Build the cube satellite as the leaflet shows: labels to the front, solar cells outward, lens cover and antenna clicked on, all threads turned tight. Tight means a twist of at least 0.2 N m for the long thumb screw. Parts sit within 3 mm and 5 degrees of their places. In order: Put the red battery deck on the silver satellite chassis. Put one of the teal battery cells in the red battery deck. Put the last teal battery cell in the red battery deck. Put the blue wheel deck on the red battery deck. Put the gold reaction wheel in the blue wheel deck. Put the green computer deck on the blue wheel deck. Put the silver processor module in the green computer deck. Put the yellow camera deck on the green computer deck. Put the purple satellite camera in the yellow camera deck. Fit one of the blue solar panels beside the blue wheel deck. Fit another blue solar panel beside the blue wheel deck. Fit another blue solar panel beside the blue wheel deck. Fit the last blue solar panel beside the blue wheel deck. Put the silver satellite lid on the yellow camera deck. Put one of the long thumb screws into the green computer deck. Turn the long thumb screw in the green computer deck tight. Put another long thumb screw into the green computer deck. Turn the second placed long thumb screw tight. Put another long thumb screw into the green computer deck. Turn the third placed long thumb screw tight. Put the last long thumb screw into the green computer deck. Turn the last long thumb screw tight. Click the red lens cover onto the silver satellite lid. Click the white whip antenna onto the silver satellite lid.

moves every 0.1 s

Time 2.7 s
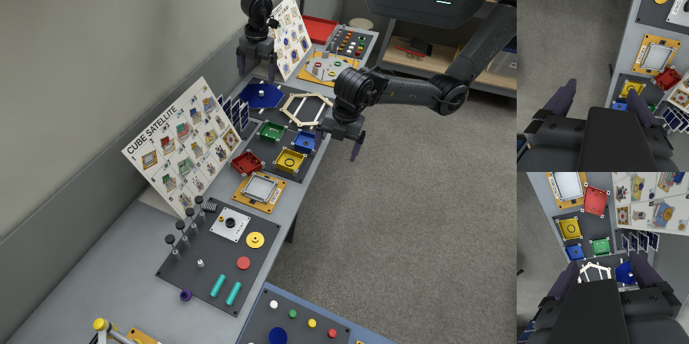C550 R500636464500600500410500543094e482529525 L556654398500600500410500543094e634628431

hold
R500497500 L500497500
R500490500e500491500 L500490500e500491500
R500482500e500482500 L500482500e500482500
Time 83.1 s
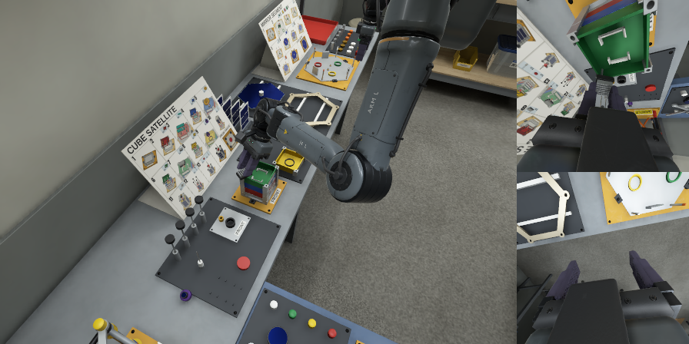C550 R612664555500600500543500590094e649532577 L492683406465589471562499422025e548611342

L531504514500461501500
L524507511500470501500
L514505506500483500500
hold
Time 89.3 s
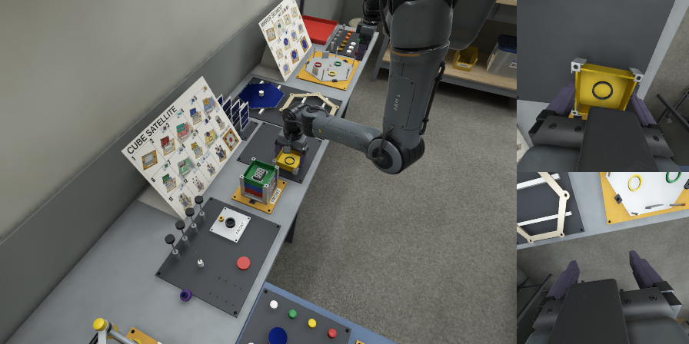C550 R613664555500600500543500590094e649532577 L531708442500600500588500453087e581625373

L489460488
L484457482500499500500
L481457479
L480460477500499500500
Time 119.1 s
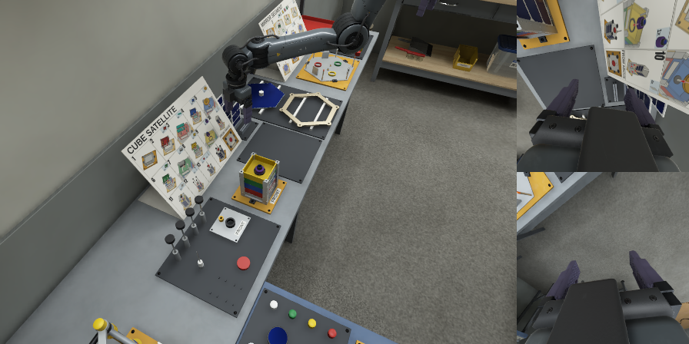C550 R698649625500600500571500570094e740516633 L483676468499600498436501577086e571606480

L493499541501546500500
L492499542501546500500
L492499542501546499500
L492500541501546499500
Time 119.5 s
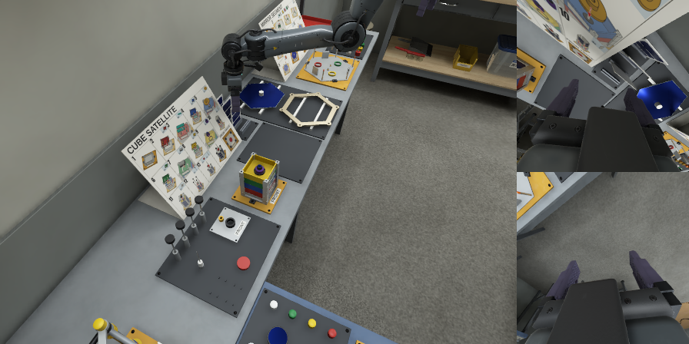C550 R698649625500600500571500570094e740516633 L480676486500600499503501600086e570606482

L493504539501543500500
L496514529501531500500
L497522516500517500500
L498516505500507500500
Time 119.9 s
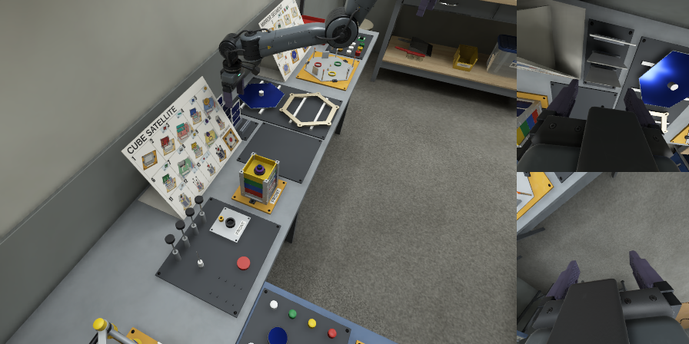C550 R698649625500600500571500570094e740516633 L478682497500600499543500590086e565604483

L499505501
hold
hold
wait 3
L500505500
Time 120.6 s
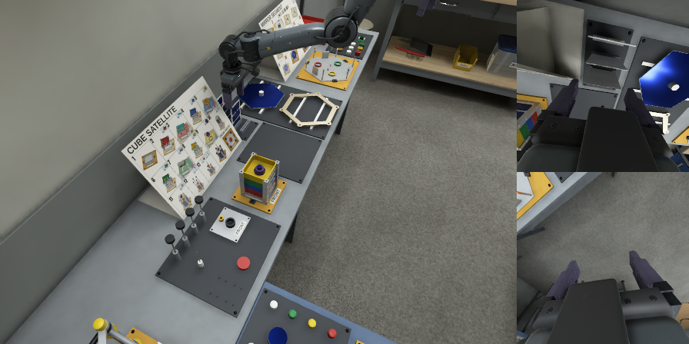C550 R698649625500600500571500570094e740516633 L478683497500600500543500590086e564604483

L500509500
L500510500
L500509500
L500506500
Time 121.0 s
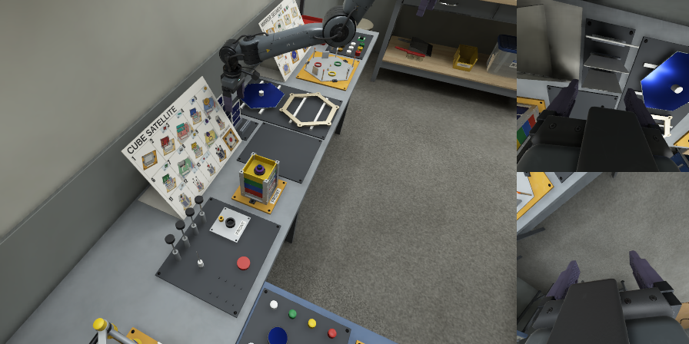C550 R698649625500600500571500570094e740516633 L478687497500600500543500590086e562603483

hold
hold
L499500499500500500460
L500500500500500500460
L500500500500500500460
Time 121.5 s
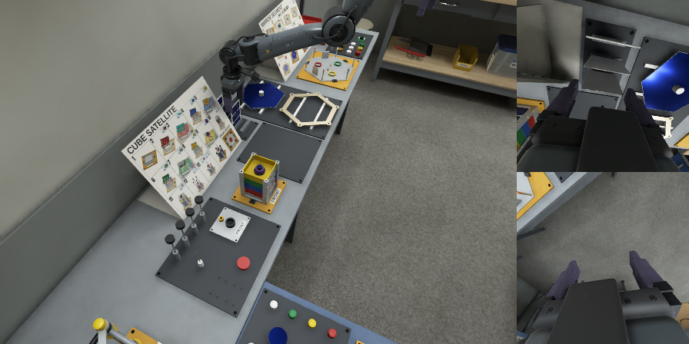C550 R698649625500600500571500570094e740516633 L478687497500600500543500590086e562603483

hold
L500500500500500500460
L500500500500500500490
L500500500500500500490
L500500500500500500490
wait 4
L500483499
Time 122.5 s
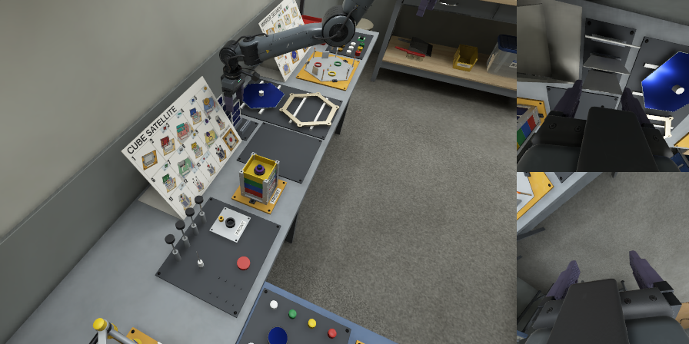C550 R698649625500600500571500570094e740516633 L478687497500600500543500590073e562603483

L500465498
L501455494499503501500
L502450490498505502500
L503450483497507502500
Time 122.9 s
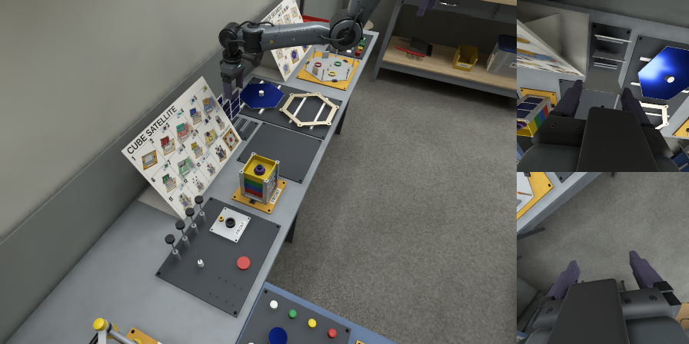C550 R698649625500600500571500570094e740516633 L478669494498600499546502589073e569606482

L504455476495511503500
L506469463492517504500
L508483451491521505500
L509491446492523504500
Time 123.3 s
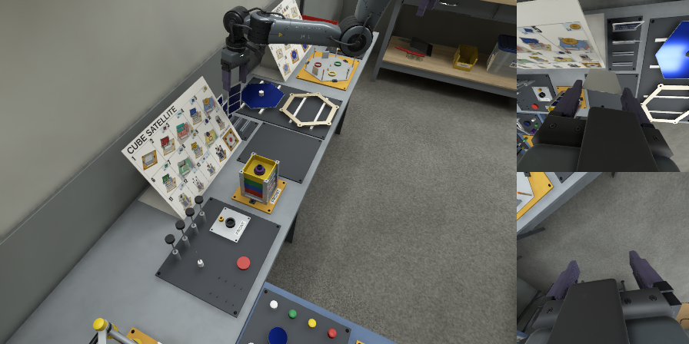C550 R698649625500600500571500570094e740516633 L481654479490599490565514574073e575608475

L510496447493524502500
L511498447494524500500
L511497447496524498500
L511497448497524496500
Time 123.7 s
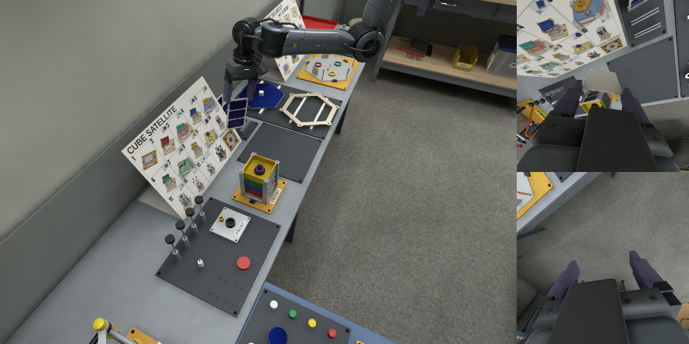C550 R698649625500600500571500570094e740516633 L485653455484598487588520543073e581608470

L511498448496524496500
L511498447496524497500
L512497447497524496500
L512497448499524495500e479492487
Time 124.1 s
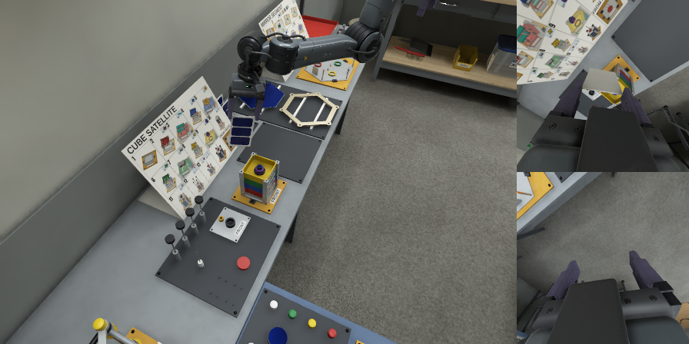C550 R698649625500600500571500570094e740516633 L490652431485598488599516507073e577607467

L512499449501524493500e472488482
L513500449504524491500
L513502451506523490500
L511504459506520491500
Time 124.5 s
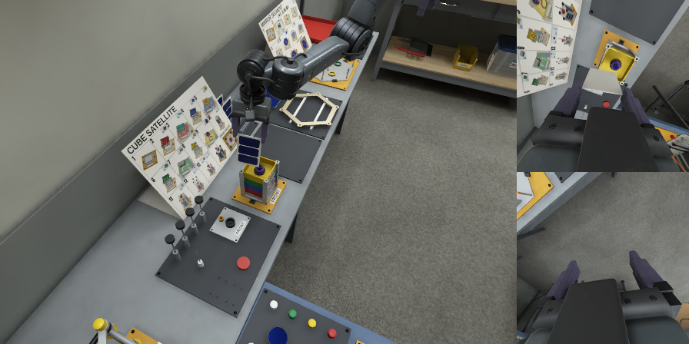C550 R698649625500600500571500570094e740516633 L496652409495600498596504471073e564600457

L509504469505515493500
L505503484503508497500
hold
hold
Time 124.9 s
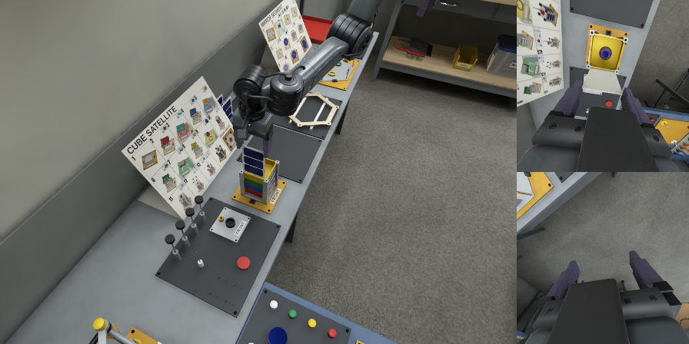C550 R698649625500600500571500570094e740516633 L498654400501600503590501457073e561594447

hold
hold
hold
hold
L500502499500500499500
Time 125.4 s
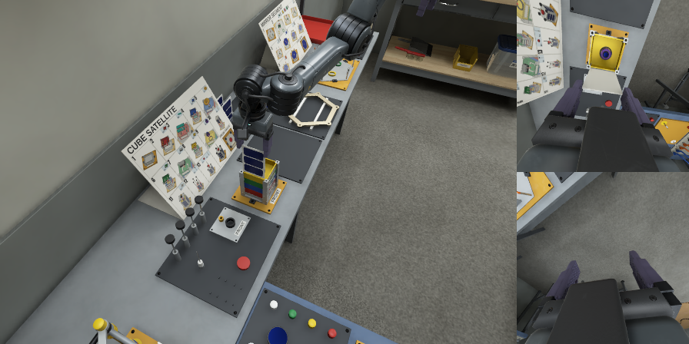C550 R698649625500600500571500570094e740516633 L498653400501600503591501458073e561594448

L499505498
L499506498500501499500
L500506499
L500506500
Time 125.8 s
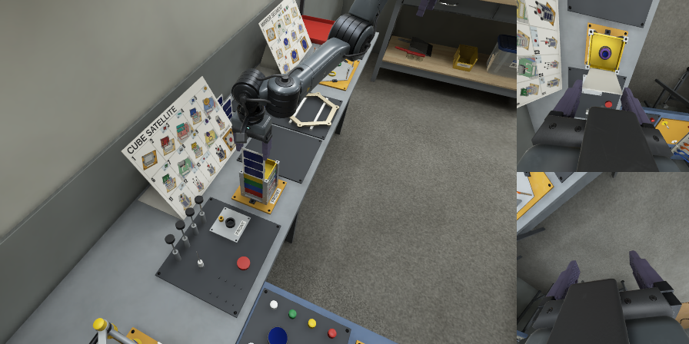C550 R698649625500600500571500570094e740516633 L497656400502600503590499457073e562593445

L501507500
L501505500
hold
hold
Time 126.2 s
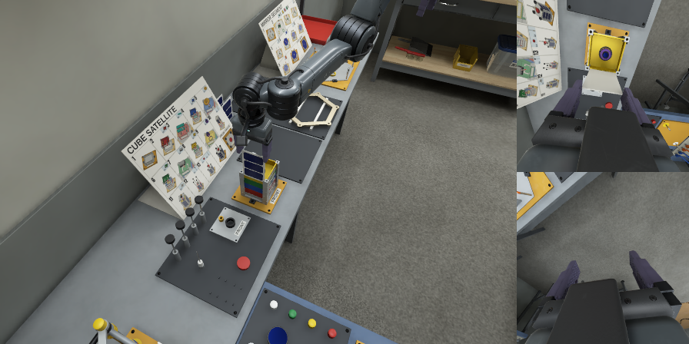C550 R698649625500600500571500570094e740516633 L498658400502600503590500457073e563594444

hold
L500515500
L500531500
L501538500
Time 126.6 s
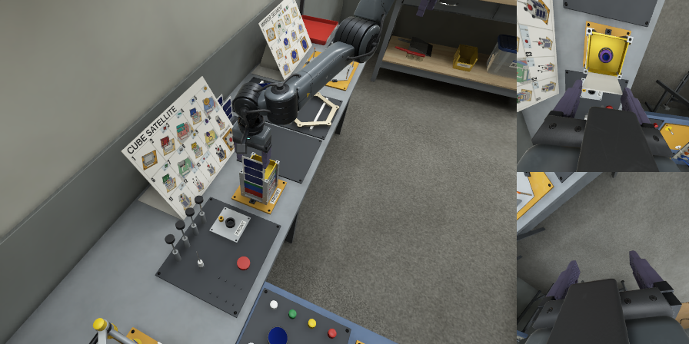C550 R698649625500600500571500570094e740516633 L498667400502600503590499457073e565593441

L500538500
L500533499
L500526499
L500519500
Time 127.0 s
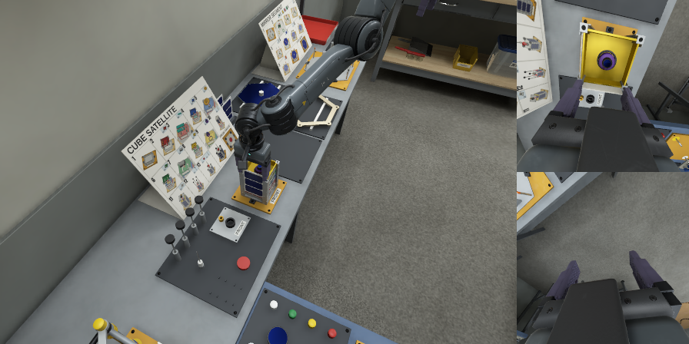C550 R698649625500600500571500570094e740516633 L498681400502600503590499457073e564590437

L500513499
L500507499
hold
hold
L500500499499499500513
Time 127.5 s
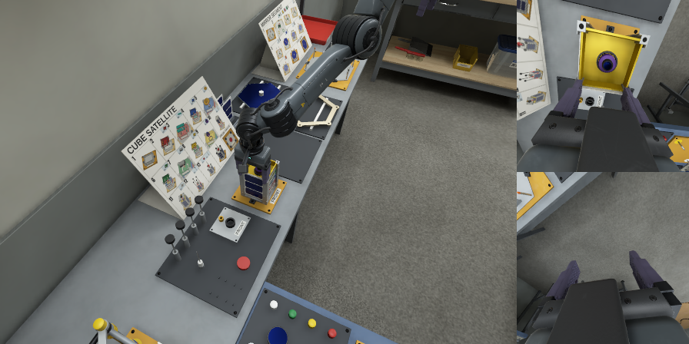C550 R698649625500600500571500570094e740516633 L498683400502600503590500457073e563589437

hold
hold
hold
L500500500
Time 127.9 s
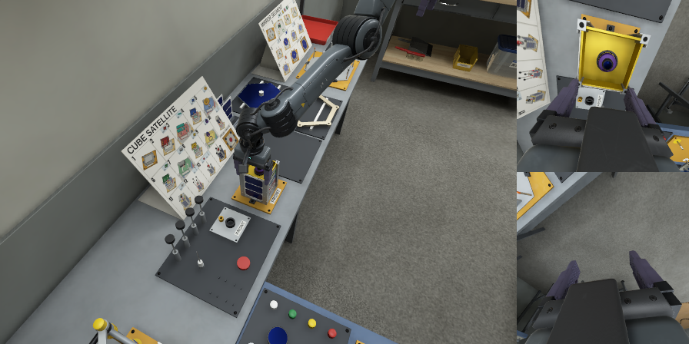C550 R698649625500600500571500570094e740516633 L498683400502600503591499458086e563589437

hold
hold
hold
L498488508501497500500
L495476518501493500500e510516517
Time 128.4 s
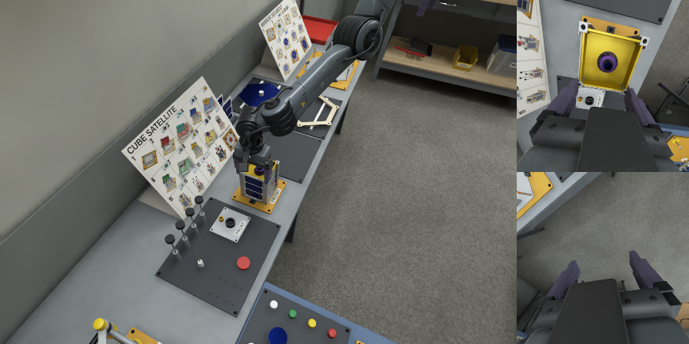C550 R698649625500600500571500570094e740516633 L497681401502600503591500459086e564591438

L491479532502486500500e508522529
L488487545503480501500
L486490551503478501500
L485490551502478500500
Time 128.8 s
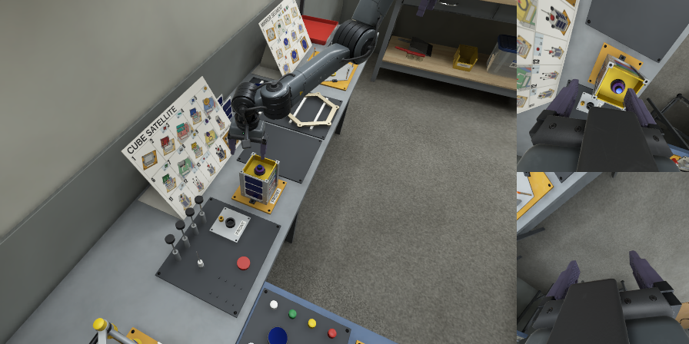C550 R698649625500600500571500570094e740516633 L493673419499600507599502485086e567600453

L485490551502478500500
L485490551503478501500
L486490551503478501500
L486490550503478501500
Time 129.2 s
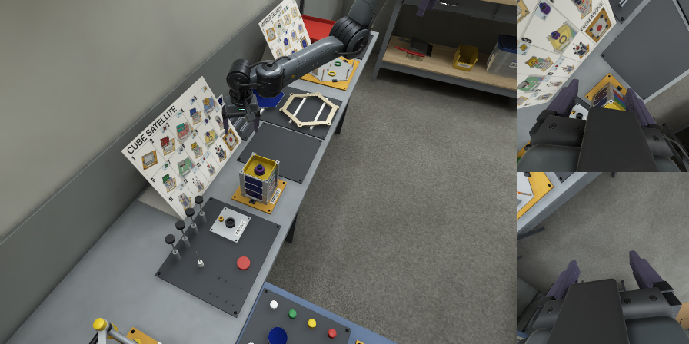C550 R698649625500600500571500570094e740516633 L486669441495599509598503519086e568605470

L485490550503478501500
L485490550503478501500
L485490549502478501500
L486490549502478501500
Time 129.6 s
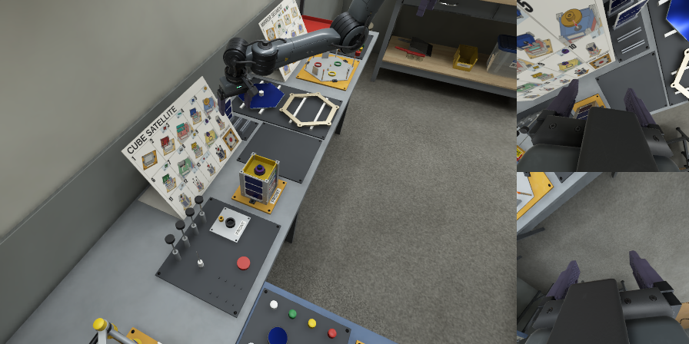C550 R698649625500600500571500570094e740516633 L480664464490599510585503552086e571607481

L486490549503478501500
L485490550503478501500
L485490549503479501500
L486492548502479501500
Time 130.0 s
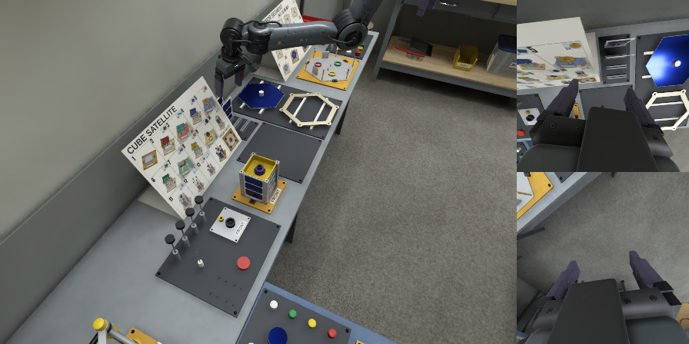C550 R698649625500600500571500570094e740516633 L474659486485598510563501578086e571607487

L487506542502481501500
L490523534502484501500
L495538521501491501500
L498546509500496501500
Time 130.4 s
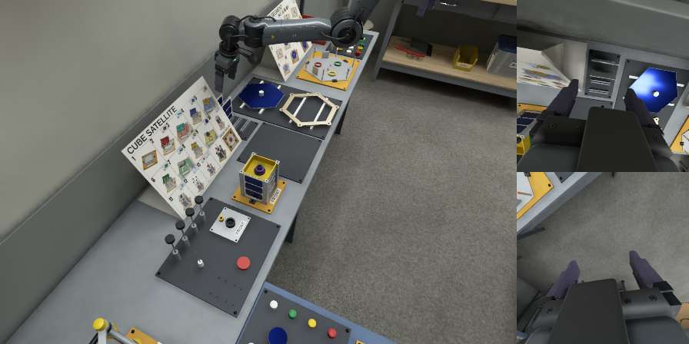C550 R698649625500600500571500570094e740516633 L469668501482598508543500590086e569606488

L499543502
L499534500
L500519499
hold
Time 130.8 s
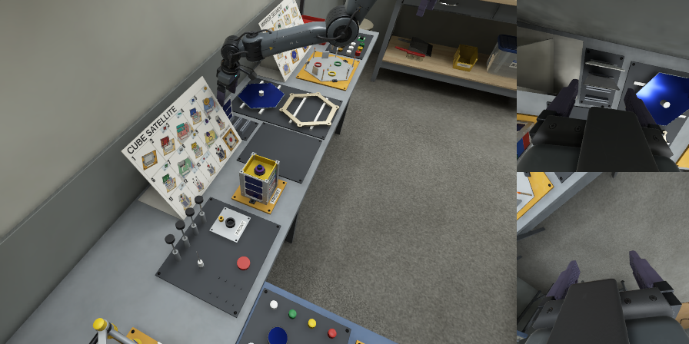C550 R698649625500600500571500570094e740516633 L469683502482598508542500591086e566605487

hold
hold
hold
L500501500
hold
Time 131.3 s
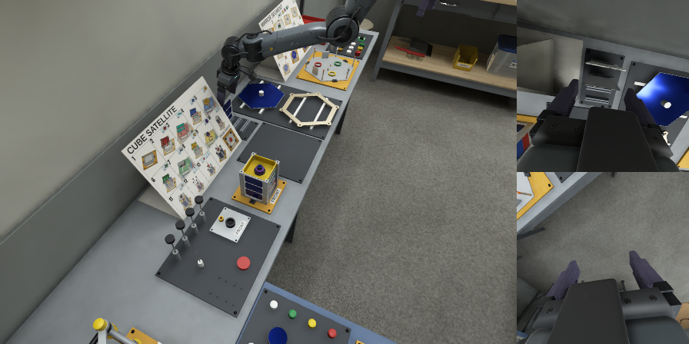C550 R698649625500600500571500570094e740516633 L469683501481598508542500591086e566605487

L500500500
hold
hold
L499508500501501500500
L499515500501501500460
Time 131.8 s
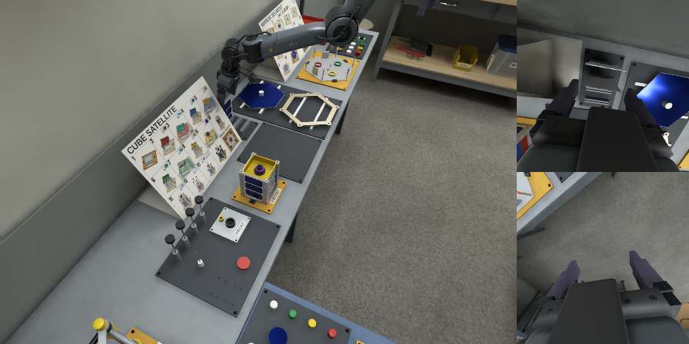C550 R698649625500600500571500570094e740516633 L469686501482598509543500590086e565604487

L499511500500501500460
L499503500500500500460
hold
L501500500500500500460
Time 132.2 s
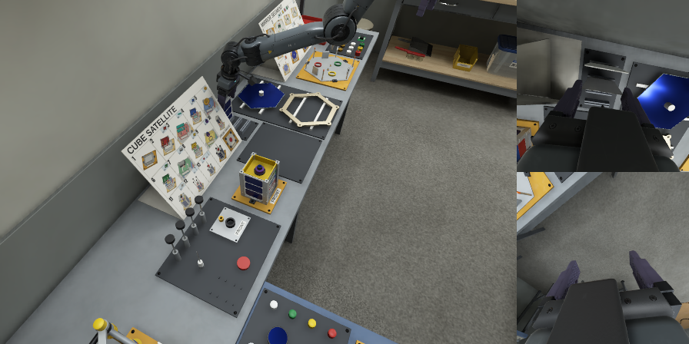C550 R698649625500600500571500570094e740516633 L469687501482598509543500590073e564604487

L500500500500500500490
L500500500500500500490
L500500500500500500490
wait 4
L500484500
L500467500
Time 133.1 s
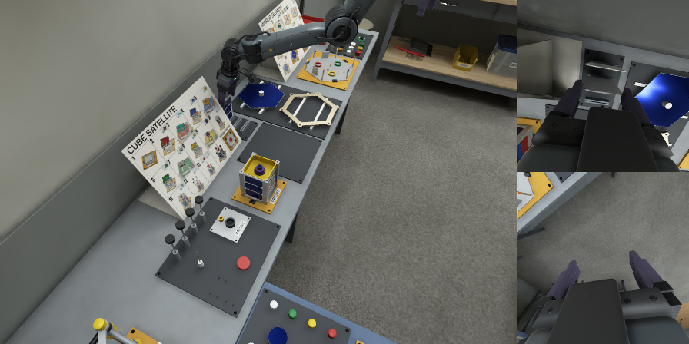C550 R698649625500600500571500570094e740516633 L469682502481598509543500590073e565604487

L500457498500499500500
L502452495500498500500
L505451490500495500500
L507453485500491500500
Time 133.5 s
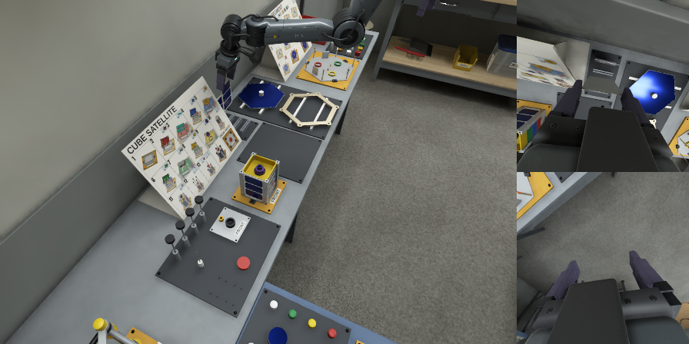C550 R698649625500600500571500570094e740516633 L470661498480598508537500593073e571606488

L510459478500488499500
L512467472500485499500
L516482463500479500500
L521496456500475500500
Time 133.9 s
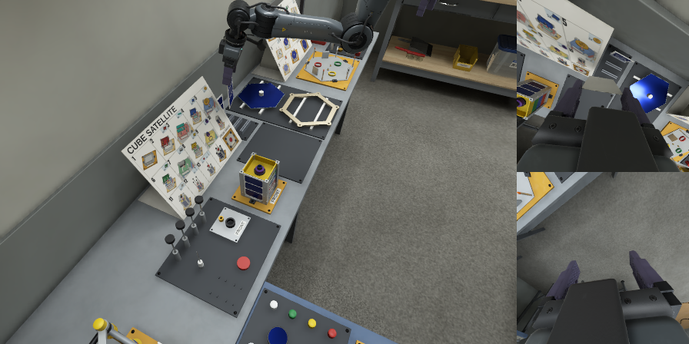C550 R698649625500600500571500570094e740516633 L476650484479598503511500599073e577608484

L524503452500473500500
L523503452500473500500
L522502452499474500500
L522502453499474500500
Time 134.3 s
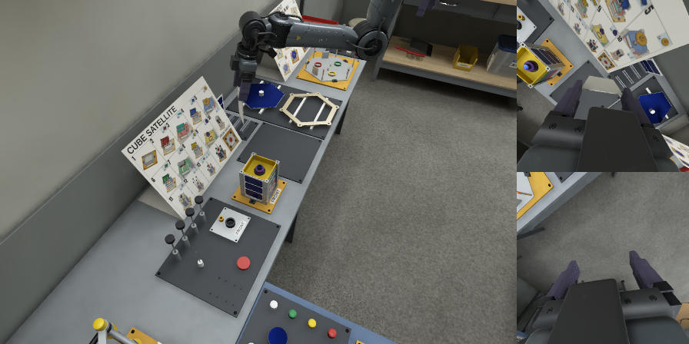C550 R698649625500600500571500570094e740516633 L487651463479598494470500595073e586610477

L523502453499473500500
L523502453500473500500
L523501452500474500500
L524502453499474500500
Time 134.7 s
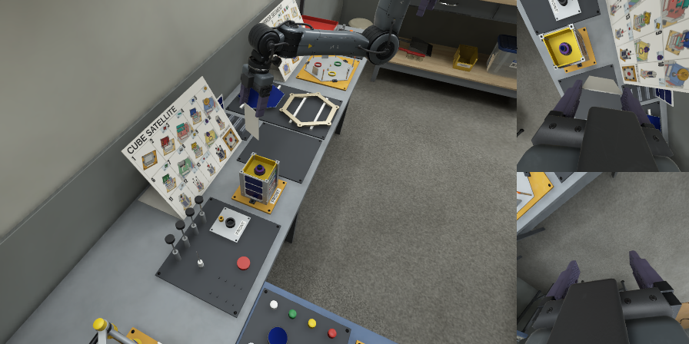C550 R698649625500600500571500570094e740516633 L497652441483598486434500575073e592611470

L524502453499473500500
L523502454500474500500
L519503462500479500500
L514504472499484500500
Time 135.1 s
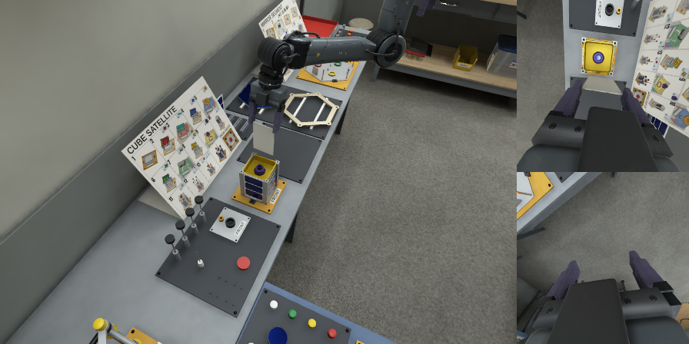C550 R698649625500600500571500570094e740516633 L506653423489598481412499547073e595610465

L508503485499491500500
hold
L500500500
hold
hold
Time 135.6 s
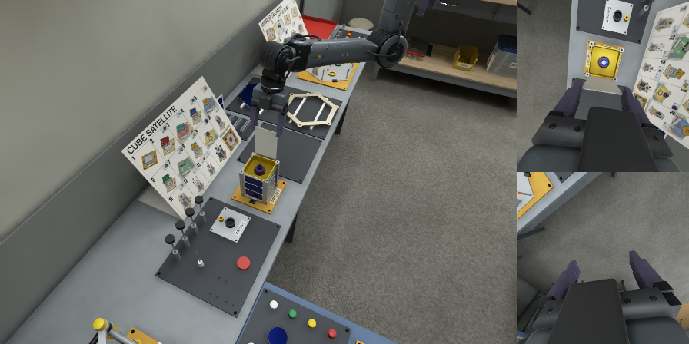C550 R698649625500600500571500570094e740516633 L507654420490597480410500543073e595610464

hold
hold
L500504500
L500508501499500500500
L500510501
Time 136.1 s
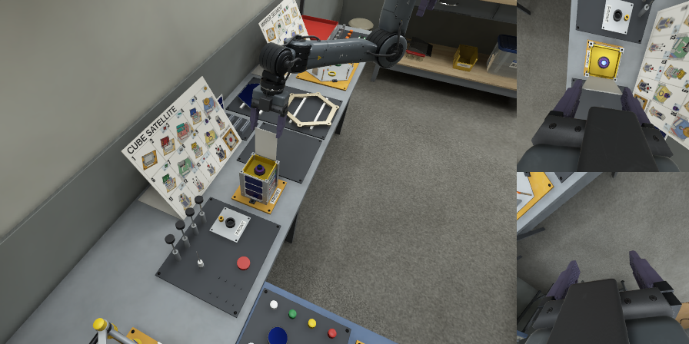C550 R698649625500600500571500570094e740516633 L507655421490597479410500543073e595610464

L501509500
L500505500
L500502500
hold
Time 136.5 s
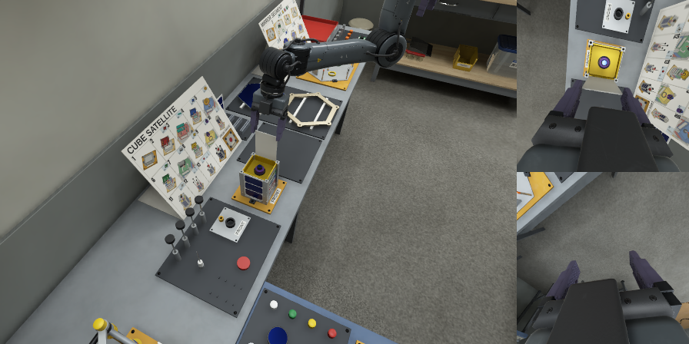C550 R698649625500600500571500570094e740516633 L507658421490597479410500543073e595610465

hold
L500514500
L500529500
L500536501
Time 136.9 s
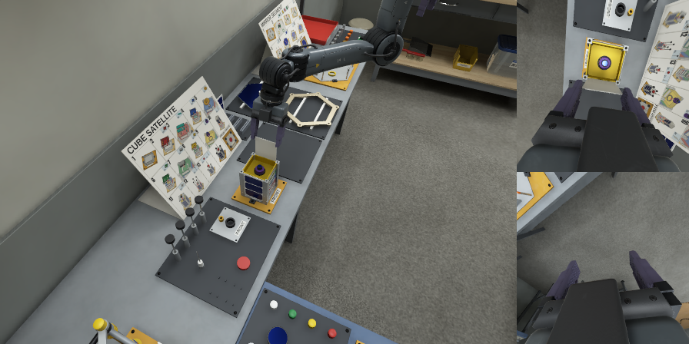C550 R698649625500600500571500570094e740516633 L507667421490597479410500543073e594610468

L500537500e490501517
L500533500
L500526501
L500519500
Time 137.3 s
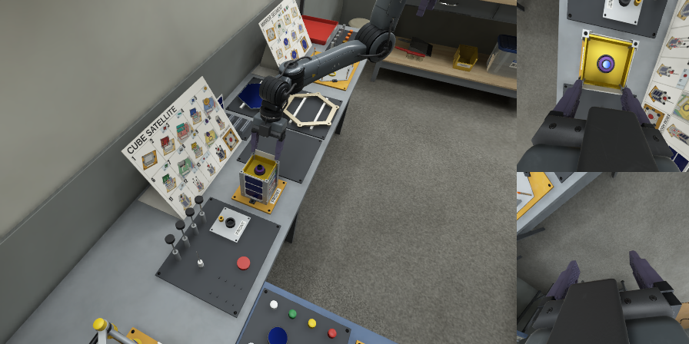C550 R698649625500600500571500570094e740516633 L507680421490597479410500543073e590611474

L500513500
L500506500
hold
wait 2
L500500500500500500513
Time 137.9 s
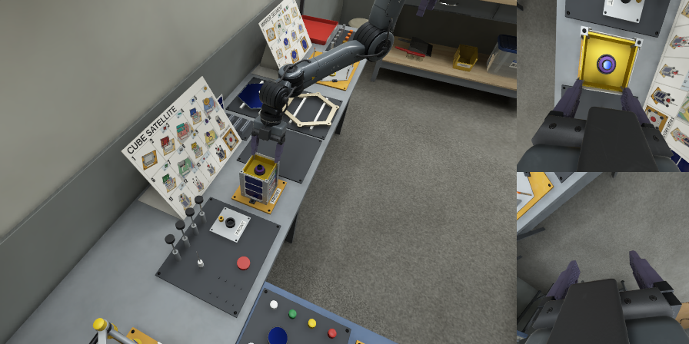C550 R698649625500600500571500570094e740516633 L507683421490597479410500543073e589611475

hold
hold
hold
hold
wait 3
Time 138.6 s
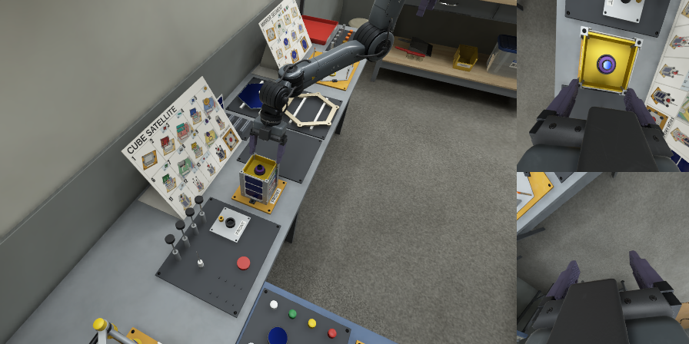C550 R698649625500600500571500570094e740516633 L507683421490597479410500543086e589611475

L498487508500504500500
L495475518500509500500
L491478532500515500500
L488486545501520500500
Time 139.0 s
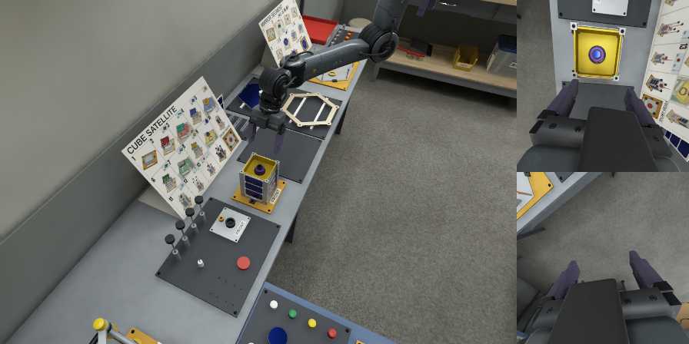C550 R698649624500600500571500570094e740516633 L505675429487597480416500555086e593611475

L486489551501523499500
L487489551500524499500
L487488550500523500500
L486489552501523500500
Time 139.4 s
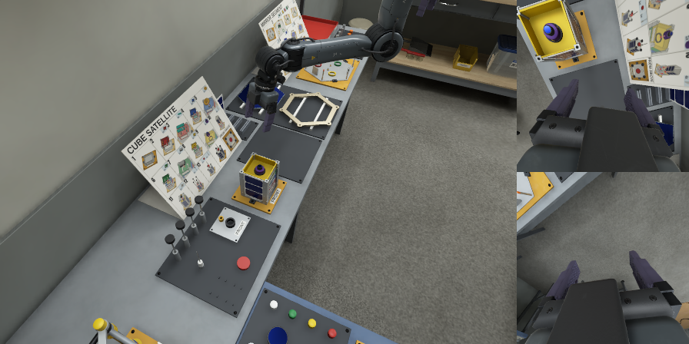C550 R698649625500600500571500570094e740516633 L500670452482597486441501581086e597611476

L486489552501523500500
L486488552501524499500
L486488551500524499500
L484488550501523500500
